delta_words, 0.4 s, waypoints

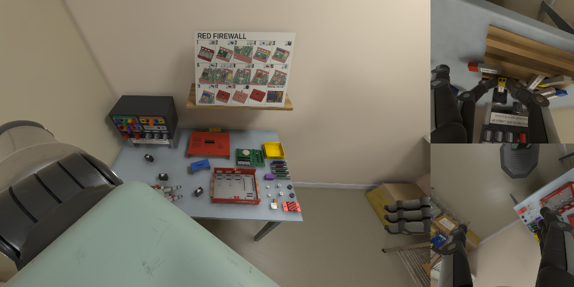R 410 327 46, 0 100 0, -83 0 56, 126, tips 0 -75 145, 23 74 147, 0 74 147, -23 74 147. L -268 762 308, -4 87 50, -99 5 -16, 10, tips 0 14 145, 23 -93 137, 0 -14 146, -23 -93 137. Base. Camera 1656, 0 76 64, 100 0 0

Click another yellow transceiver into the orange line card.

R right 0 tipaway 0 L left 15 up 61 away 30 close 10t500490496i500512507m500516493r500508505 B500500500
